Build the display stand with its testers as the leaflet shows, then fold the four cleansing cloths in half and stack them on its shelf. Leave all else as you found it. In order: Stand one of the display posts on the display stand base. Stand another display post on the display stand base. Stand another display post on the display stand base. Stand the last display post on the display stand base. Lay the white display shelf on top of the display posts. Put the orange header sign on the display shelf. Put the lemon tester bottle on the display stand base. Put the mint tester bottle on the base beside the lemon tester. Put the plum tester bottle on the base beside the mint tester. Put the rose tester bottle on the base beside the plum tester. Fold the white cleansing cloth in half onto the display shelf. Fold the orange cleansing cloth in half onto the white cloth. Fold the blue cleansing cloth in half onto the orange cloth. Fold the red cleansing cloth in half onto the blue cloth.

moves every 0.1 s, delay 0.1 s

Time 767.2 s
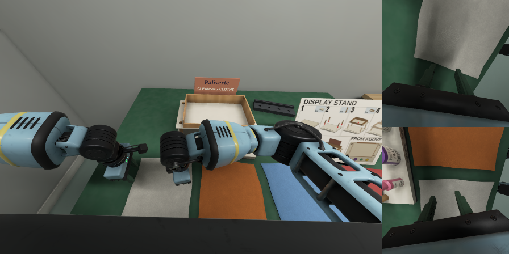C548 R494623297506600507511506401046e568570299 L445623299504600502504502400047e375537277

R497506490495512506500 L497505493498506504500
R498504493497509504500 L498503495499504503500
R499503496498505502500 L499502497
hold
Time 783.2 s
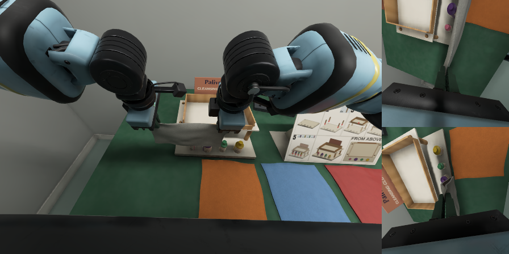C548 R526571319501594533496533406005e601533294 L478572321501595532496532405005e401510290

R527493526505500499500 L527493525506500499500
R527493526505500500500 L527493525506499500500
R527493525506499500500 L527493525506499500500e528496509
R527494526506500500500 L526493525506500499500e527496507
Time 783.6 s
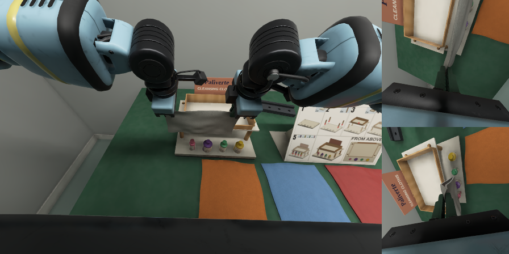C548 R537568330501591540497540409005e610533289 L489569332501592540497540408005e413509294

R525495528506500500500 L524494527506500499500e525497506
R522496529506500499500 L522496529506500500500
R520497531505500499500 L519498532505500500500
R518499534505500500500 L517500534505500500500
